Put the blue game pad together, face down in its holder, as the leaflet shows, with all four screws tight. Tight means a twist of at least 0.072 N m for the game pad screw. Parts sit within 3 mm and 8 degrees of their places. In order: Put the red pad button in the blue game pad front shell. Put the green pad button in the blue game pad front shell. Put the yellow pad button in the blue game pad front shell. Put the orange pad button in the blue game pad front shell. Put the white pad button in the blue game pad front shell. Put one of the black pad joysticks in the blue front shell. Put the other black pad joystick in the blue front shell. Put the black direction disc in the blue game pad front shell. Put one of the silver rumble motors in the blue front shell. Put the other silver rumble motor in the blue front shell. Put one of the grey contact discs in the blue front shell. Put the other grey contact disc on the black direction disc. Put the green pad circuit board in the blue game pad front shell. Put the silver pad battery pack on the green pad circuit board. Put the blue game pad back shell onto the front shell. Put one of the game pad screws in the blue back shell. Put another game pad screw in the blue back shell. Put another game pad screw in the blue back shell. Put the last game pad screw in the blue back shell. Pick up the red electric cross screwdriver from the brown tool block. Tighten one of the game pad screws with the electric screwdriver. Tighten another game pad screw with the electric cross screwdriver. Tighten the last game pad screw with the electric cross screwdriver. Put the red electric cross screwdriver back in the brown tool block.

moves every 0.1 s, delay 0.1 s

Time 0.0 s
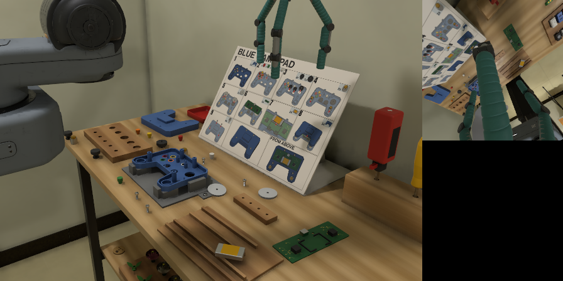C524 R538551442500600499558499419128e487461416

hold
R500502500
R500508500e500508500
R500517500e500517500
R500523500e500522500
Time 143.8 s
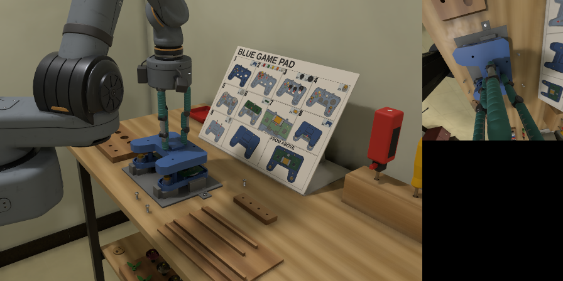C524 R478601468499600499543501590042e464484430

R500499500501500500500
hold
R500500500
hold
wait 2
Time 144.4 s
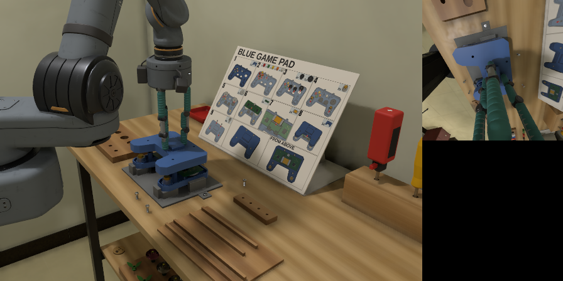C524 R478601468499600500543500590042e464484429

R502504500
R503509500500499500500
R502511500
R501509500
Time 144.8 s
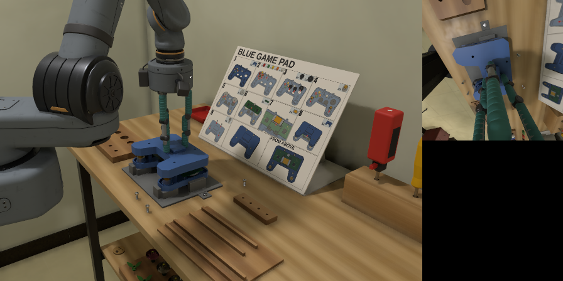C524 R479603468499600500542501591042e465485430

R500508500500500499500
R500506500
R500506500
R500506500
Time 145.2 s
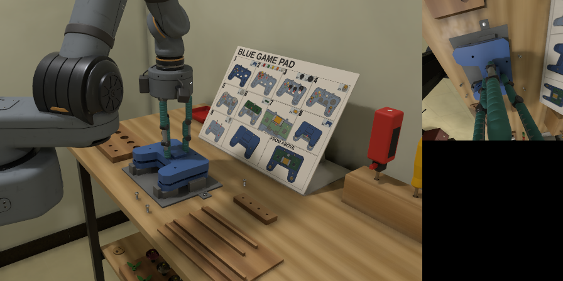C524 R479607468500600500542500591042e466487432

hold
hold
hold
R499498499
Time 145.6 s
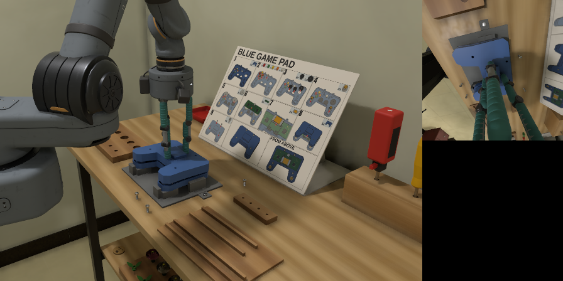C524 R479607469500600499542501591042e466487433

R499493499
R500488499
R500488499
R500493500
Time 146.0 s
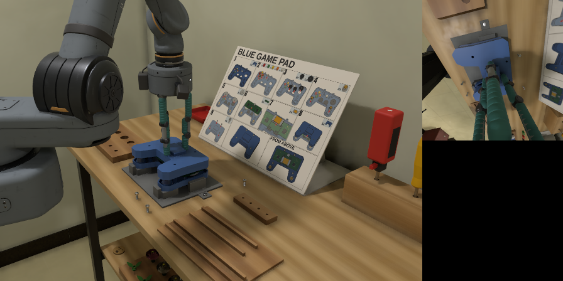C524 R479604468500600500542500591042e465486431

R500498501
hold
hold
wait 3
R500502500
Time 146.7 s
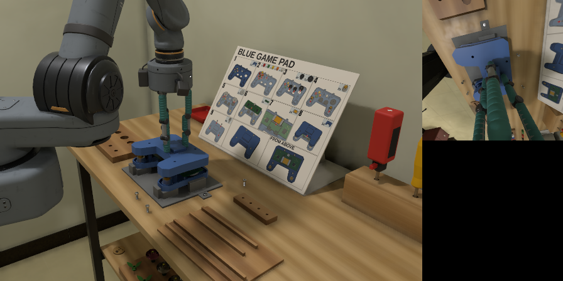C524 R479603468500600500542500591042e465485430

R499505499501500499500
R499507499
R500506499
R500506500
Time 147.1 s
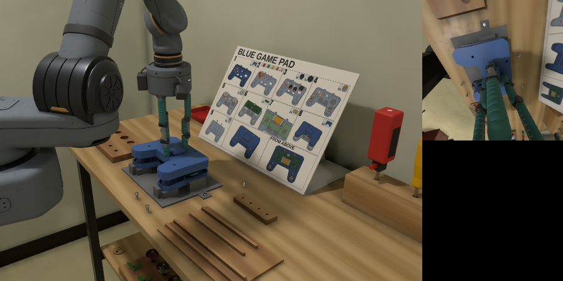C524 R478605468501600501542499591042e465486431

R500506501
R500506500
R500505500501500500500
R500503500
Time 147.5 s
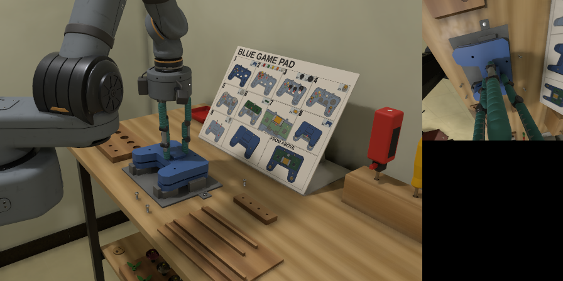C524 R478607468501600501542499591042e465487432

R500501500
hold
hold
R500500500500500500510
R500500500500500500505
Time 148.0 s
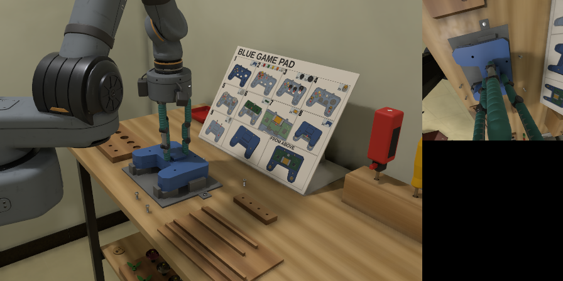C524 R478608468501600501542498591042e465487432

hold
hold
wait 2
R500494500
R500487500
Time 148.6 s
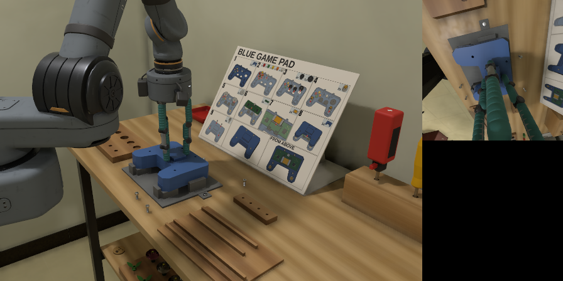C524 R478608468501600501542498591048e465486432

R500479500
R500476500
R500479500
R500486500
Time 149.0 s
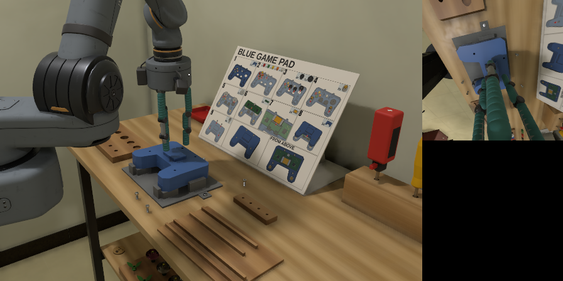C524 R478600468501600502542498591048e463483428

R500493500
hold
hold
hold
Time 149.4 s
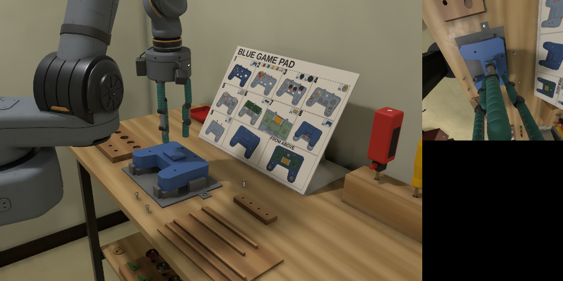C524 R479596468501600501542498591048e463482426

B500497503
B502489511
B504478523
B505466535
B506455546
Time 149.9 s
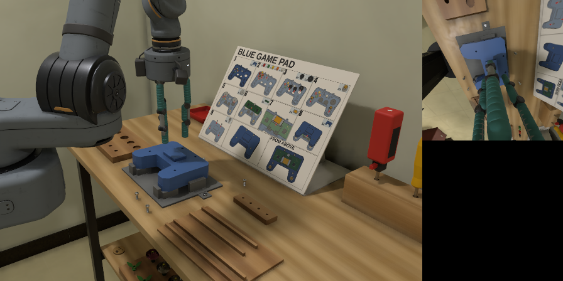C524 R478596468501600501539499592048e464482424

B506446555
B504440561
B502436565
B499434566
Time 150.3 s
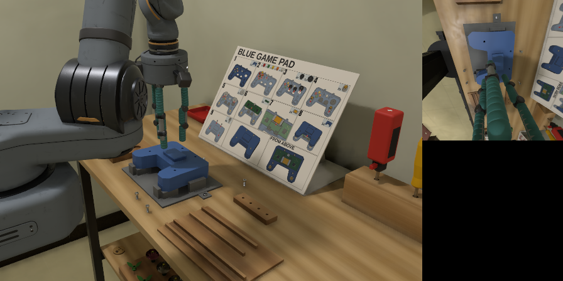C524 R477596460501600501524499597048e469482415

B495436565
B493440562
R499500500 B491446556
B490455548
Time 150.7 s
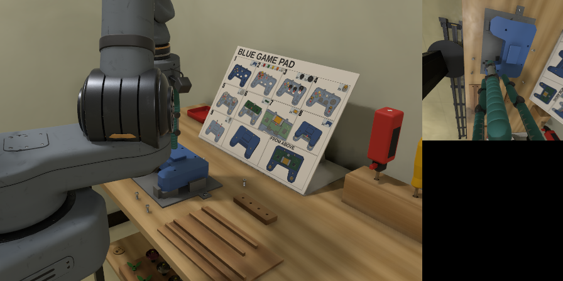C524 R472596446501600502503498600048e475482399

B491465538
B493476527
B496487514
hold
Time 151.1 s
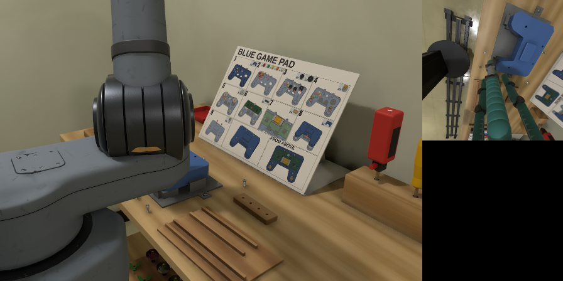C524 R469596438501600502493498600048e476482394

hold
hold
hold
hold
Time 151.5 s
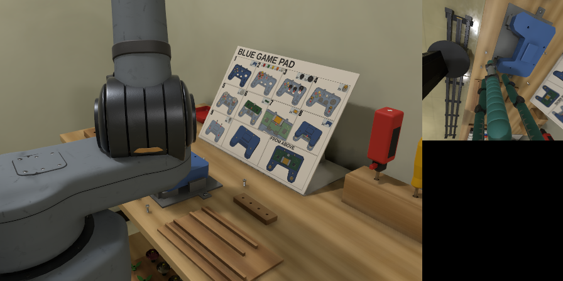C524 R469596438501600502492498600048e476482393

hold
hold
R500493500
R498486500500500500491
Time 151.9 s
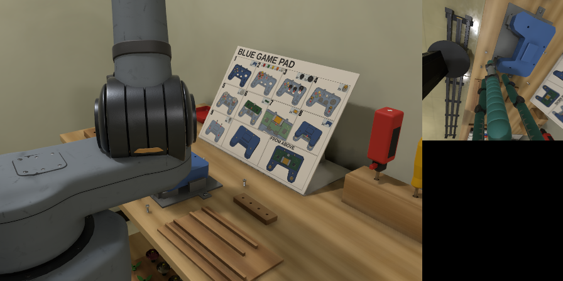C524 R469596438501600502492499600048e476482393

R486488502
R475498504499500500500
R477518504
R486536503499500500500
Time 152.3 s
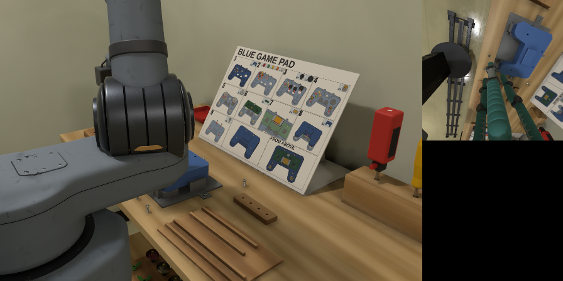C524 R462593439501600501492499600039e474481392

R494541501
R498537500
R499527500500500501500
R500518500
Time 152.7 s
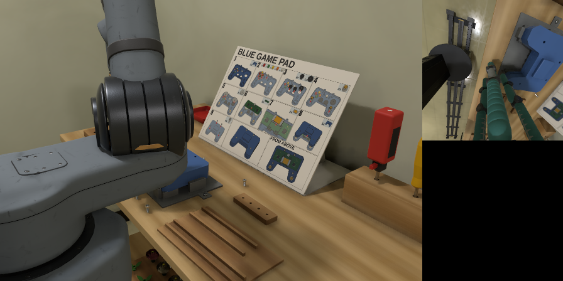C524 R460609439501600500492500600039e469487403

R501509500
hold
hold
hold
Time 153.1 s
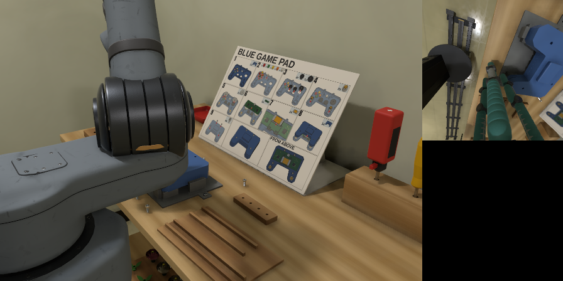C524 R460613439500600500492500600039e469490406

hold
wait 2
R500508502500500500480
R499515504
R499518504
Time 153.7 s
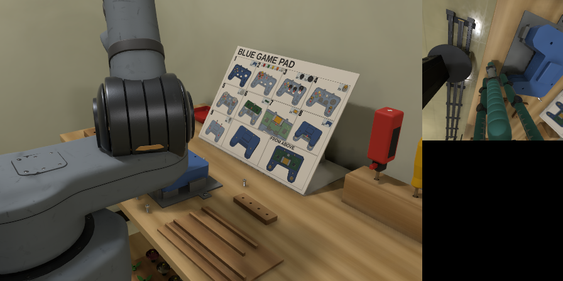C524 R460615440500600500492500600036e468492408

R500515503
R501510501500501499500
R500504500501501499488
R499501500501500500500
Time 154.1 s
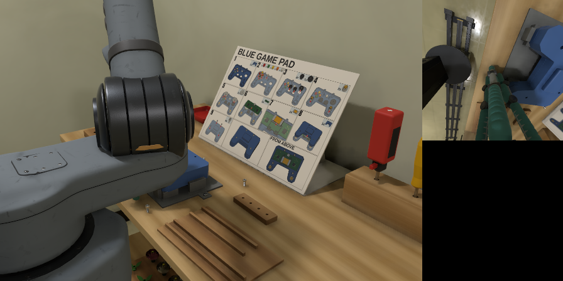C524 R460620441500600499493501600019e467495412

hold
hold
hold
hold
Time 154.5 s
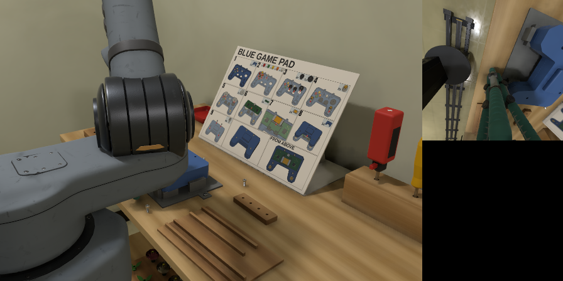C524 R460620441500600500493500600008e467495411

R500488500
R501474500
R504462505
R508458512499499500500
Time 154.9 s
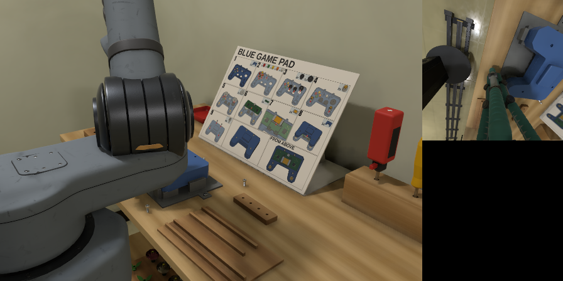C524 R460613441500600501493499600008e468491408

R514464524
R520474535
R525485542
R527493545
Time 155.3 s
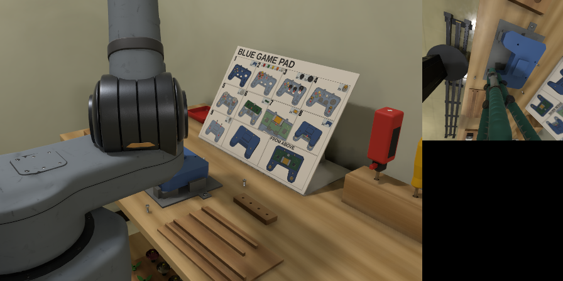C524 R467599452500600500492500600008e473487405

R528498546
R527501545
R525505541
R521508535
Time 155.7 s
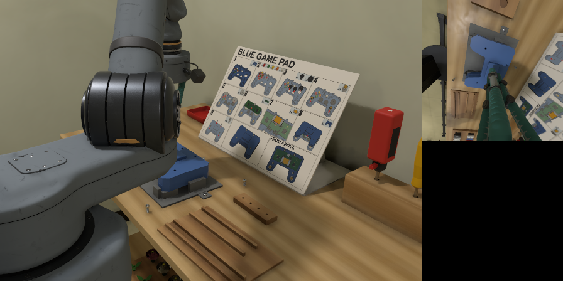C524 R480599473500600499492501600008e478498421

R514512522
R506515510
R501510502
hold
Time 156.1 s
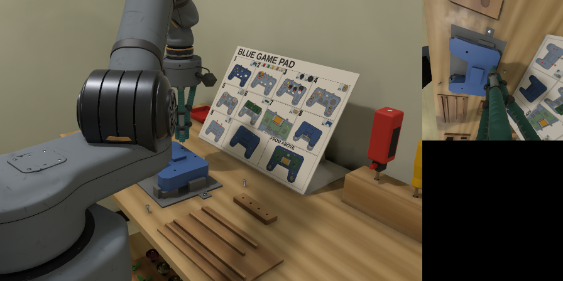C524 R484604479500600499492501600008e479503427

R500500500501500500500
hold
hold
hold
hold
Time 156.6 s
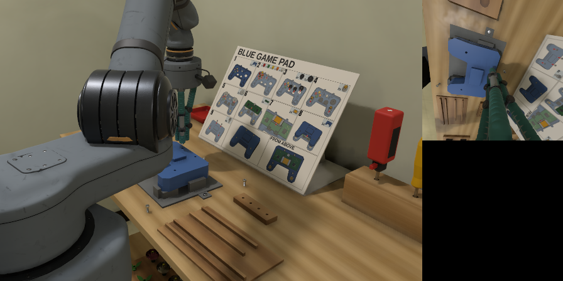C524 R483604479500600500492500600008e479503426

hold
R500503500
R500507500501500499500
R500509500
R500508500
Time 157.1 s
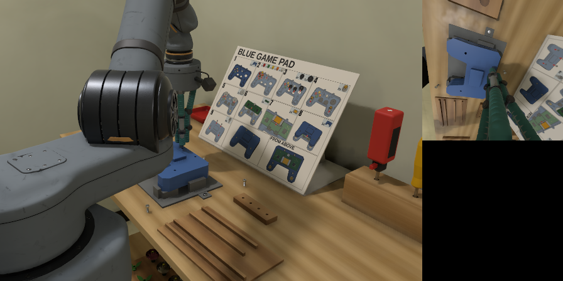C524 R483606479501600501492500600008e479503426

R500507500
R500507500
R500505500
hold
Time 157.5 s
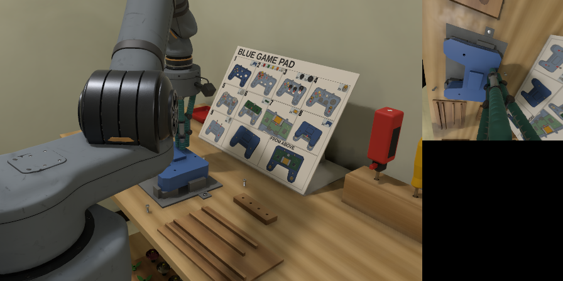C524 R483609479501600500492500600008e479505427

hold
hold
hold
R500500500500500500504
hold
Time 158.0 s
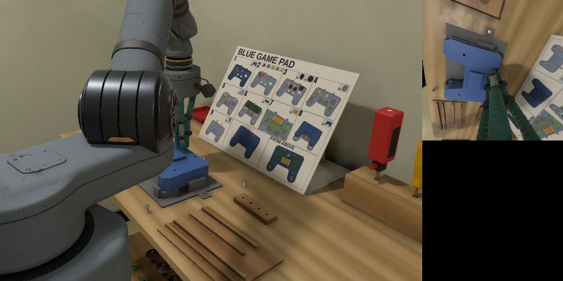C524 R483609479501600500492500600008e479505427

hold
hold
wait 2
R500491500
R499482497500500500526
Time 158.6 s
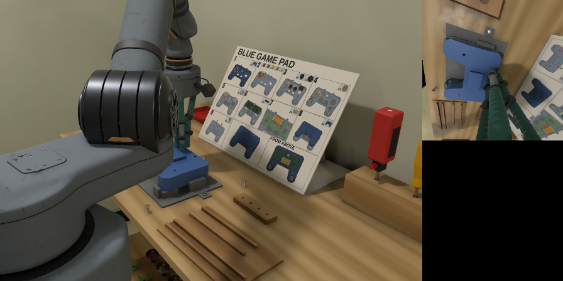C524 R483609479501600500492500600012e479505427

R494479481
R488484462
R485490450
R484496446
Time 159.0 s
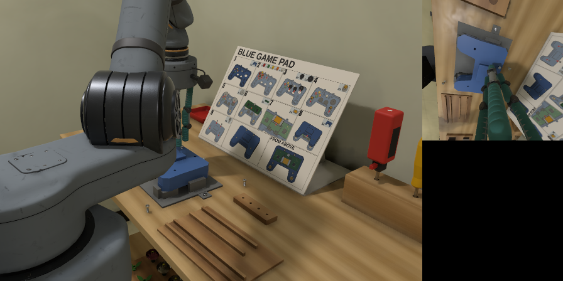C524 R481602471501600501492499600029e478497419

R484499446
R484501446
R484504446498500501500
R484508447e498491471
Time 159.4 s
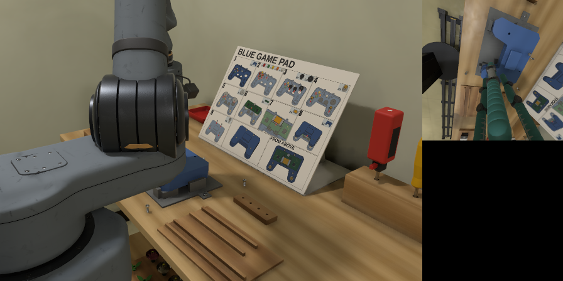C524 R473601446501600502492498600038e476485400

R487517456
R490525466
R494527481
R497522493
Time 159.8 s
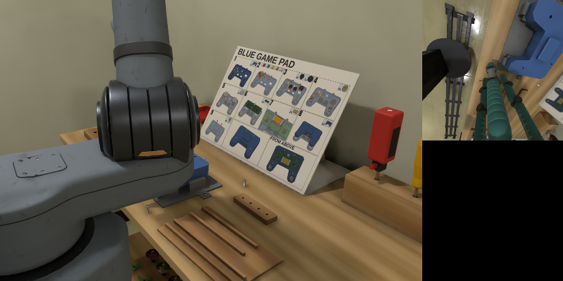C524 R468607429501600501492499600038e475484395

R500512499
hold
hold
hold
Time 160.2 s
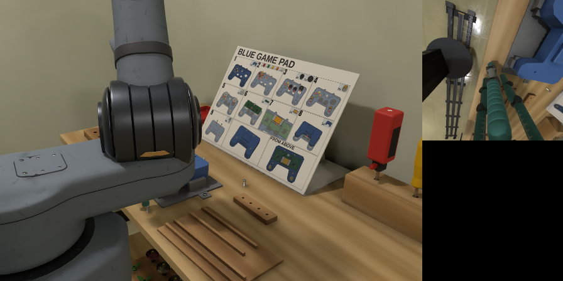C524 R467613427501600500492500600038e474487399

hold
hold
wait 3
R500507501500500500481
R500514501
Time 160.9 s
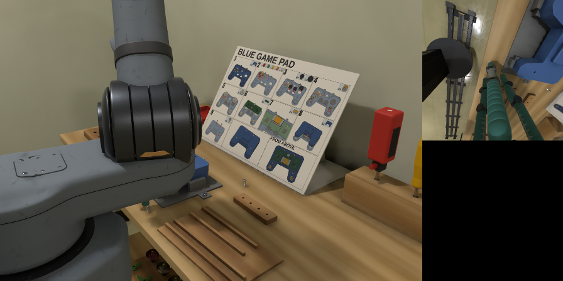C524 R467613428500600500492500600038e474487399

R500517501
R500515500
R500509500500501500500
R500504500500502500488
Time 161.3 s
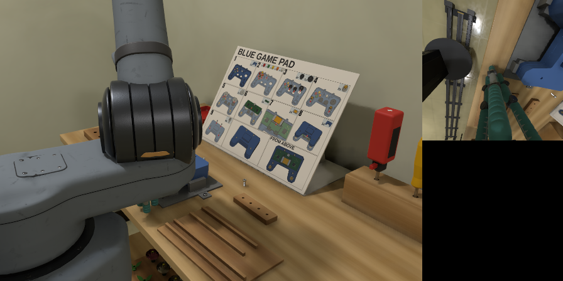C524 R467620428500600500492500600019e473491404

R500501500501501500500
R500500500501499500500
hold
hold
